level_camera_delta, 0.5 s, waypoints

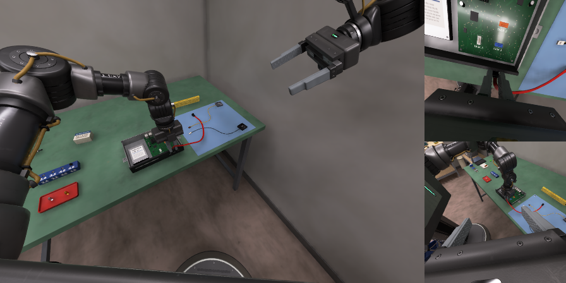R 175 162 369, -84 54 -4, -9 -7 99, 110. L -174 516 438, 3 100 -5, 84 0 53, 14. Camera 568, 0 73 68, 100 0 0

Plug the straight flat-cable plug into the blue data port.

R500500501 L500500501532500520498
